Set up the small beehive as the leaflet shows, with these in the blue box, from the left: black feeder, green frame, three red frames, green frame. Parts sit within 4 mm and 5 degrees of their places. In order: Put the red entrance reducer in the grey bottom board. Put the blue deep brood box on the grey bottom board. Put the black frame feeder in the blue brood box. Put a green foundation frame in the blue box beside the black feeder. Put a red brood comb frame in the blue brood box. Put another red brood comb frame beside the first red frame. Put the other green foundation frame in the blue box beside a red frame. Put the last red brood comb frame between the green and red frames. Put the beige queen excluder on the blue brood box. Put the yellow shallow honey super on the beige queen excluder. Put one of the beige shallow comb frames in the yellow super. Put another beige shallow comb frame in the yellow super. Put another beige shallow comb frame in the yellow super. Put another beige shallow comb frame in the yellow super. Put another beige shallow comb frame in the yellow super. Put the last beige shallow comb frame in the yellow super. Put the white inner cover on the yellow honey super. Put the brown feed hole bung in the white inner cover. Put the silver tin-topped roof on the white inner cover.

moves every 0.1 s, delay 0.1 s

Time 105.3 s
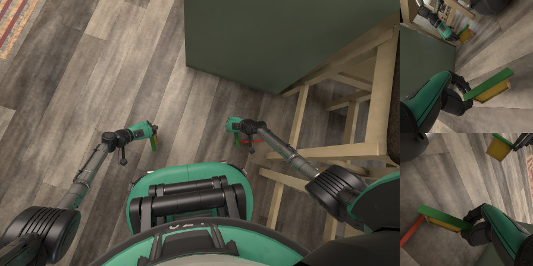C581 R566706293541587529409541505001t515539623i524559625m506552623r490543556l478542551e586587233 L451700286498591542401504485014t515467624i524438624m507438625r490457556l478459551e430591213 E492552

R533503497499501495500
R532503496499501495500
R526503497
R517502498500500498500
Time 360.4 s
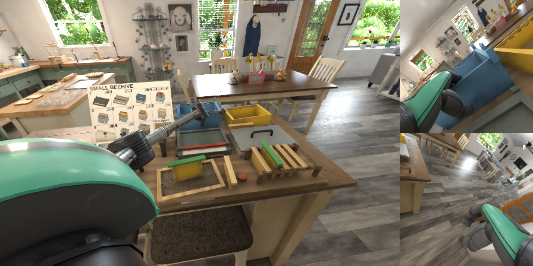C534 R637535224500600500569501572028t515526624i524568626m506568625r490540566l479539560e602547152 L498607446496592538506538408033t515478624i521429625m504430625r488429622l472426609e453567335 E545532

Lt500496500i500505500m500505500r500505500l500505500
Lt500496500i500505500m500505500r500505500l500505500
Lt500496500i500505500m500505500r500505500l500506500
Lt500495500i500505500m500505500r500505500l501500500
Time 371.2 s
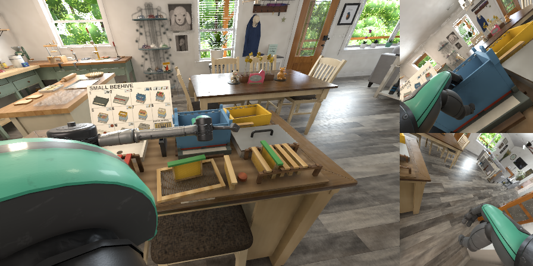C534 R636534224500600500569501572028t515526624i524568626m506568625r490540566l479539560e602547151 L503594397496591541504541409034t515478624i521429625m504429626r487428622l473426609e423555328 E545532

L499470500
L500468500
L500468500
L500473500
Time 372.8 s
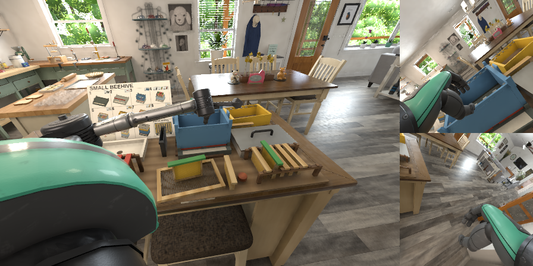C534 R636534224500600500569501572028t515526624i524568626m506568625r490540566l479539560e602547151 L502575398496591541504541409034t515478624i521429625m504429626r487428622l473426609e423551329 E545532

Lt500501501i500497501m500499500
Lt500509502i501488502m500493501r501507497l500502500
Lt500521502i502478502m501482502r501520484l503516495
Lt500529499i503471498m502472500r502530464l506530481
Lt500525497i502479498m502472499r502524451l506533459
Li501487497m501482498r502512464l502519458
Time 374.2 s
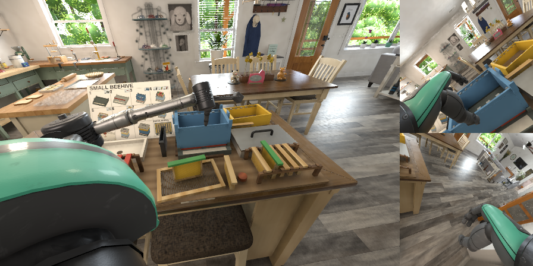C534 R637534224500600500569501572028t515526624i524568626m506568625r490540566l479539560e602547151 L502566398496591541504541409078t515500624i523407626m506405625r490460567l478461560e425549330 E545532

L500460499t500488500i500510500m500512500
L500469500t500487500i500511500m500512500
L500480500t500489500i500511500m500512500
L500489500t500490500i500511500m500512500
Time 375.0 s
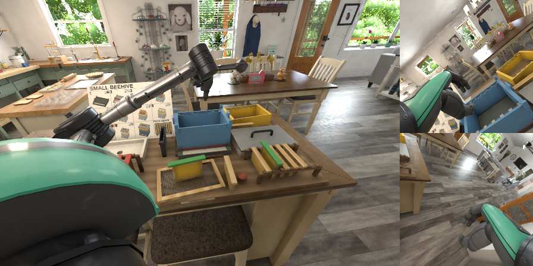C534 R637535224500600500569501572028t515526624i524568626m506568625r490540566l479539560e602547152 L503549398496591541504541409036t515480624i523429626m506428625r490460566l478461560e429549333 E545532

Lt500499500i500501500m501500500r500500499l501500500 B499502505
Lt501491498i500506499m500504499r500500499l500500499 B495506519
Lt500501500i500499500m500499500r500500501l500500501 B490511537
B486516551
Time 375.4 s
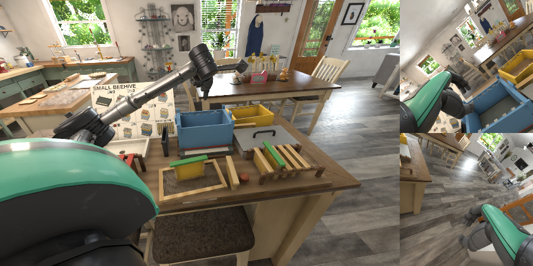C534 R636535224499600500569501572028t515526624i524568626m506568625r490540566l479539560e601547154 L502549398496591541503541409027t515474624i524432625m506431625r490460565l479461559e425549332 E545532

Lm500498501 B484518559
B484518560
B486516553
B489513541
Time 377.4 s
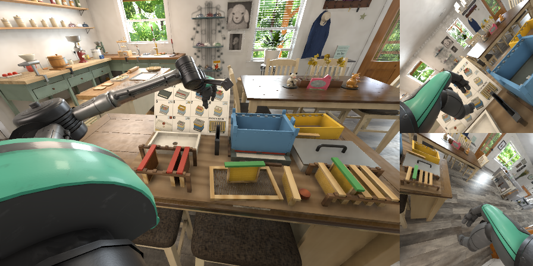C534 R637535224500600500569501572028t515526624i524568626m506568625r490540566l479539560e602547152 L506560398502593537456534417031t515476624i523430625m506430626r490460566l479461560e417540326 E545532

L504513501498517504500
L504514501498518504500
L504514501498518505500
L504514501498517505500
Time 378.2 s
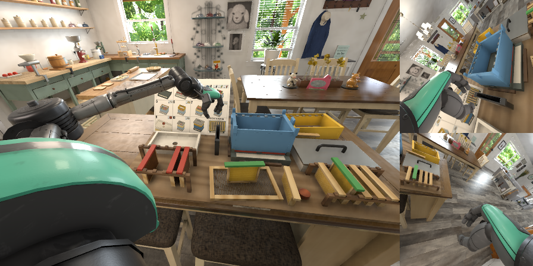C534 R637535224500600500569501572028t515526624i524568626m506568625r490540566l479539560e602547152 L510573399506596528416520449031t515476624i523430625m506430626r490460566l479461560e418543327 E545532

L504514501499517505500
L505514501498517505500
L505514500498518505500
L505513501498518505500
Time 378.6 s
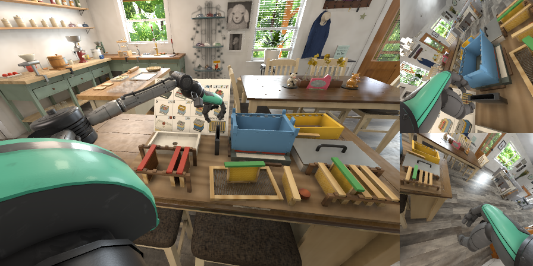C534 R637535224500600500569501572028t515526624i524568626m506568625r490540566l479539560e602547152 L513579399505597524404512473031t515476624i523430625m506430626r490460566l479461560e424549330 E545532

L505514501498517505500
L505514500499517505500
L504512500499515504500
L504510500499513503500
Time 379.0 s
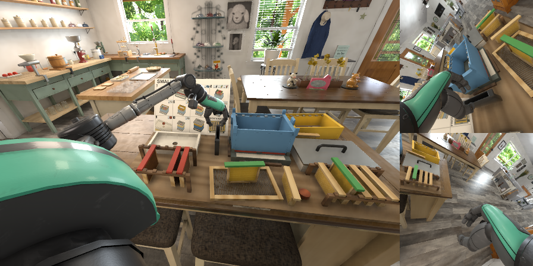C534 R637535224500600500569501572028t515526624i524568626m506568625r490540566l479539560e602547151 L515585399504598520400504499031t515476624i523430625m506430626r490460566l479461560e433555333 E545532

L503508500499510503500
L502506500499507503500
L501503500499504502500
hold
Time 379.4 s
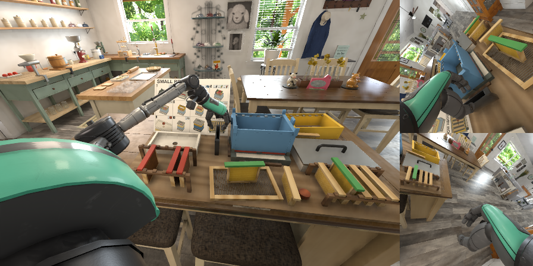C534 R637535224500600500569501572028t515526624i524568626m506568625r490540566l479539560e602547151 L516588399503598518401501512031t515476624i523430625m506430626r490460566l479461560e438557335 E545532

hold
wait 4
L499499500
hold
L499500500
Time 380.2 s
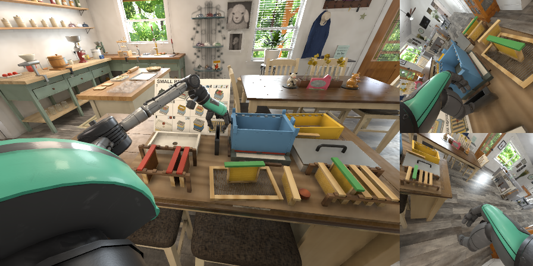C534 R637535224500600500569501572028t515526624i524568626m506568625r490540566l479539560e602547151 L516588399503598518401500513031t515476624i523430625m506430626r490460566l479461560e438557335 E545532

hold
hold
L501507500
L503515500
L502520500500499501500
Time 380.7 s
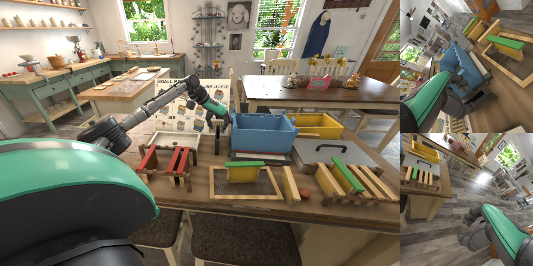C534 R637535224500600500569501572028t515526624i524568626m506568625r490540566l479539560e602547152 L516590399503598518401500513031t515476624i523430625m506430626r490460566l479461560e438558335 E545532

L501519500
L500516500
L500511500
L500505500
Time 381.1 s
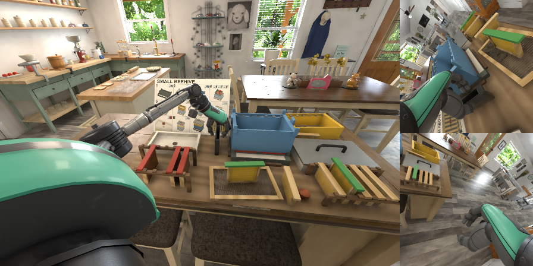C534 R637535224500600500569501572028t515526624i524568626m506568625r490540566l479539560e602547151 L516598399502598518401499512031t515476624i523430625m506430626r490460566l479461560e438560334 E545532

hold
hold
hold
Lt500495500i500505500m500505500
Lt500490500i500510500
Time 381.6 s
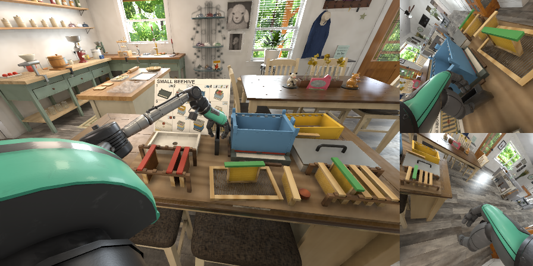C534 R637535224500600500569501572028t515526624i524568626m506568625r490540566l479539560e602547152 L516599399502598518401499512030t515476624i524431625m506430626r490460566l479461560e438560334 E545532

Lt500496500i500507500m500506499
Lt500496500i500505500m500506500
Lt500500499i500501500m500501500l500500499
Lt500494499i500503499m500502499r500500498
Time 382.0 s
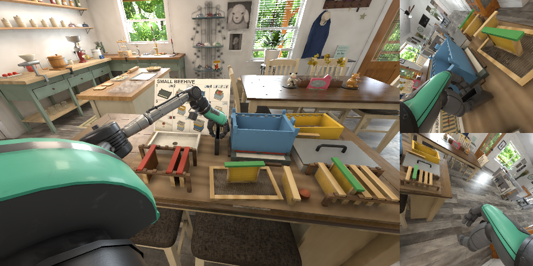C534 R637535224500600500569501572028t515526624i524568626m506568625r490540566l479539560e602547152 L516599399502598518401499512018t515471624i524437626m506437626r490460566l479461560e438560334 E545532

Lt501489497i499505498m500503498r500500497l501500497
Lt501488497i499506498m500505498
Lt501488497i499507498m500505498r500500497l501499497
Lt501489497r500500497l501500497
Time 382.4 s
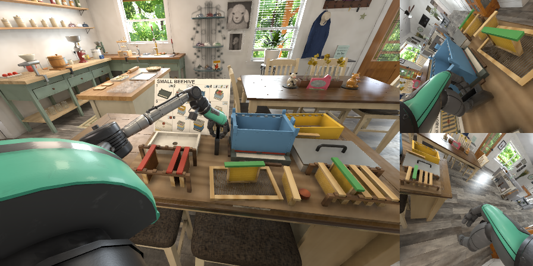C534 R637535224500600500569501572028t515526624i524568626m506568625r490540566l479539560e602547151 L516599399502598518401499512016t515468624i524438625m506437625r490460563l479461557e438560334 E545532

hold
Lr500500497l500500498
hold
L500494500r500500497l500500498
L500485500
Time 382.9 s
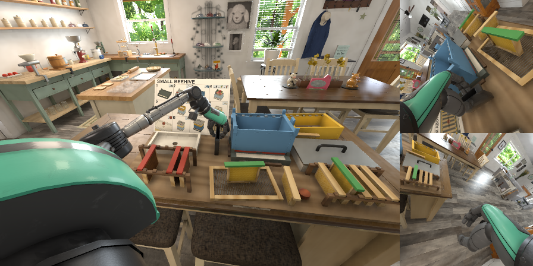C534 R637535224500600500569501572028t515526624i524568626m506568625r490540566l479539560e602547151 L516599399502598518401499512015t515468624i524438625m507437625r490460560l479461554e438560334 E545532

L500476500r500499498l500499498e500490503
L500471500
L499470500
L500470500r499499499l500499499
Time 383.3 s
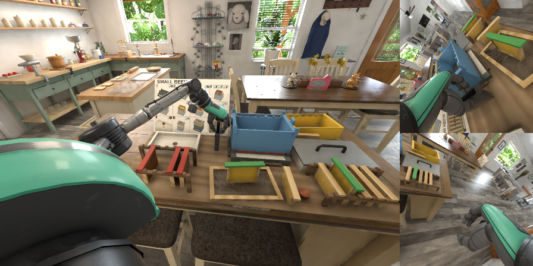C534 R637535224500600500569501572028t515526624i524568626m506568625r490540566l479539560e602548152 L516589399502598518401499512015t515468624i524438625m507437625r491459558l479460552e438556335 E545532

L500469500
L500470500
L500470500r500499499l500499499
L500470499
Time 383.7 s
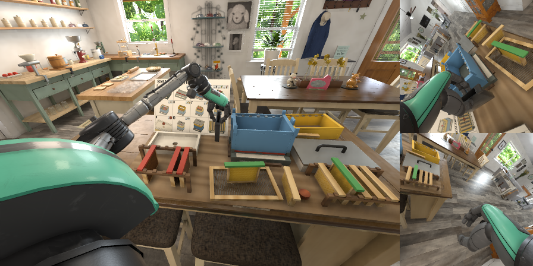C534 R637535224500600500569501572028t515526624i524568626m506568625r490540566l479539560e602548152 L516576399502598518401499512015t515468624i524438625m507437625r490459557l478459551e441553337 E545532

L500470499
L500470500
L502470500
L503470500
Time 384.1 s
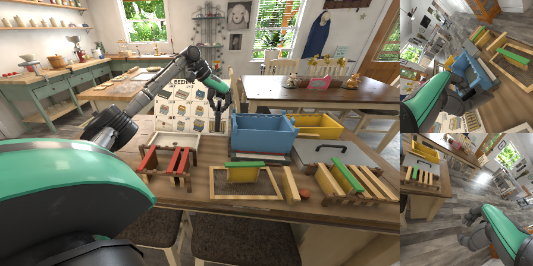C534 R637535224500600500569501572028t515526624i524568626m506568625r490540566l479539560e602548152 L516563399502598518401500512015t515468624i524438625m507437625r490458556l478458551e445549339 E545532

L510472500
L520474501
L534480502
L546490503500501500500
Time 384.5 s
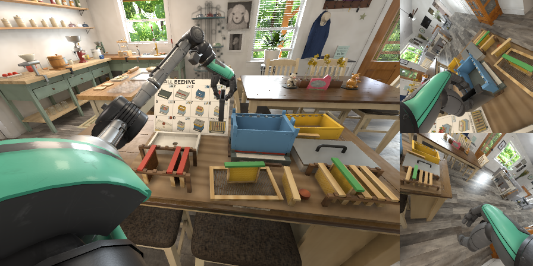C534 R637535224500600500569501572028t515526624i524568626m506568625r490540566l479539560e602548152 L523551400502598518401500512015t515468624i524438625m507437625r490458556l478458551e456544341 E545532

L547502503
L538514503
L524520502
L509519501
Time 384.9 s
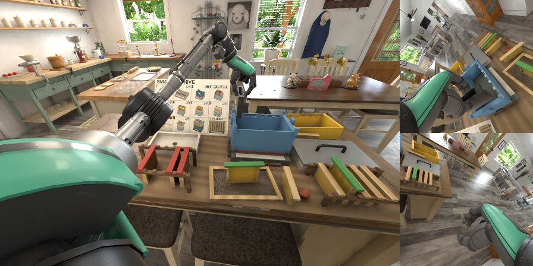C534 R637535224500600500569501572028t515526624i524568626m506568625r490540566l479539560e602548152 L540554401501598517401499513015t515468624i524438625m507437625r490458556l478458551e469542341 E545532

L501513501
L499505500
hold
hold
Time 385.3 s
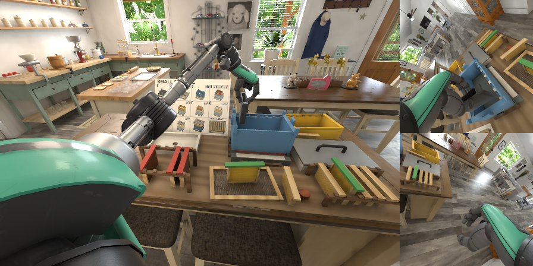C534 R637535224500600500569501572028t515526624i524568626m506568625r490540566l479539560e602548152 L542558401502598518401499513015t515468624i524438625m507437625r490458556l478458551e469544341 E545532

hold
hold
hold
L500508500
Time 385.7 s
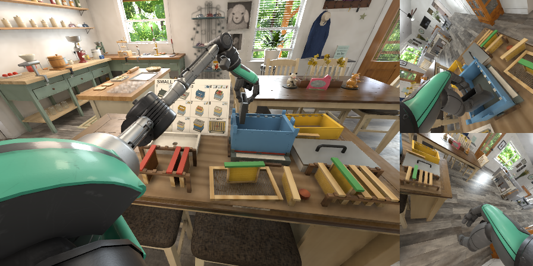C534 R637535224500600500569501572028t515526624i524568626m506568625r490540566l479539560e602548152 L542558401502598518401500513015t515468624i524438625m507437625r490458556l478458551e468544341 E545532

L500518500500501500500
L500530500e491513499
L500537500e488516498
L499538500
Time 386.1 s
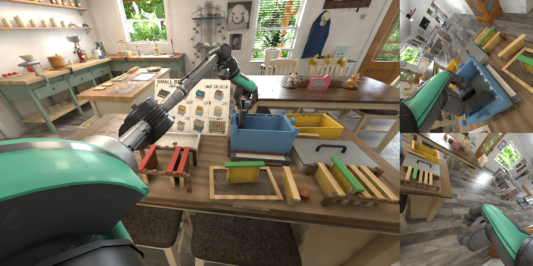C534 R637535224500600500569501572028t515526624i524568626m506568625r490540566l479539560e602548152 L542570401502598518401499513015t515468624i524438625m507437625r490458556l478458551e465549341 E545532

L500532500
L500524500
L500516499
L499508499t502489497r500499500
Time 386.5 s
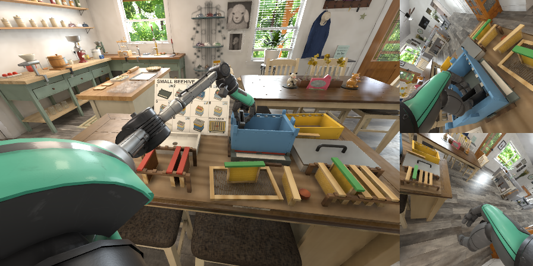C534 R637535224500600500569501572028t515526624i524568626m506568625r490540566l479539560e602547151 L542581401502598518401499514015t515468624i524438625m507437625r490458556l478458551e463555339 E545532

hold
hold
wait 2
L501499500500499500500
hold
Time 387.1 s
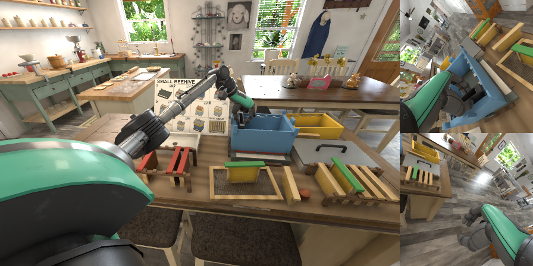C534 R637535224500600500569501572028t515526624i524568626m506568625r490540566l479539560e602547152 L542582401502598518401499513016t515468624i524438625m507437625r490457556l478458551e463555339 E545532

hold
L500499500
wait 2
Lt502492498i499505499m499504499
Lt501497500i500502500m500501500
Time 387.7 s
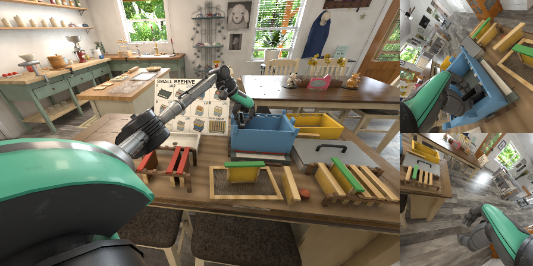C534 R637535224500600500569501572028t515526624i524568626m506568625r490540566l479539560e602547152 L542582401502598518401499513016t515469624i524438625m507437625r490457556l478458551e463555339 E545532

Lt500501500i500499500m500499500
Lm500498500
Lt500502500i500498500m500498500
Lt500502500i500498500m500498500
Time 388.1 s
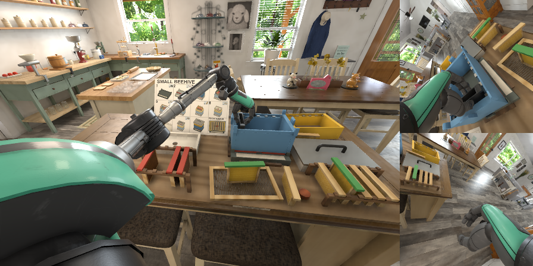C534 R637535224500600500569501572028t515526624i524568626m506568625r490540566l479539560e602547152 L542582401502598518401500513019t516470624i524437625m506436625r490457556l478458551e463555339 E545532

Li500497500r500500501l500500501
Lr500501501l500501501
Li500499500
hold
